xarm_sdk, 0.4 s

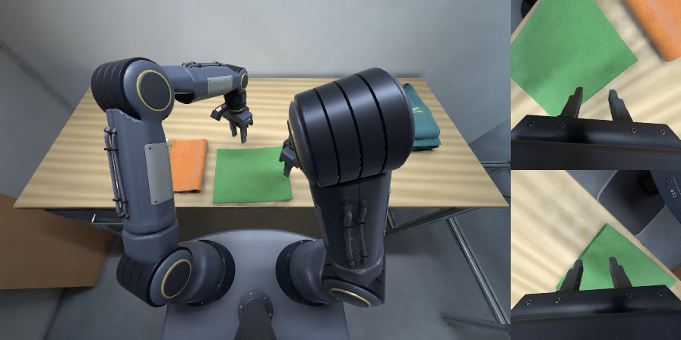R 373 -125 918, -9 2 -100, -70 71 8, 43. L 517 63 916, -15 -1 -99, 70 71 -11, 43. Base. Head 0 60. Camera 40 1 1495, 49 0 -87, 0 -100 0
right.set_servo_cartesian([373.0, -125.0, 918.3, 175.5, -2.9, -134.9])
right.set_gripper_position(333)
left.set_servo_cartesian([517.2, 62.6, 916.2, -173.6, -5.7, 134.8])
left.set_gripper_position(329)
base.move(0.0, 0.0, 0.0)
head.move(0.0, 60.2)

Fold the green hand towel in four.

right.set_servo_cartesian([349.9, -126.0, 907.0, 176.1, -0.6, -148.2])
left.set_servo_cartesian([518.8, 14.1, 910.9, -177.5, -3.2, 149.5])
base.move(0.3, 0.0, 0.0)
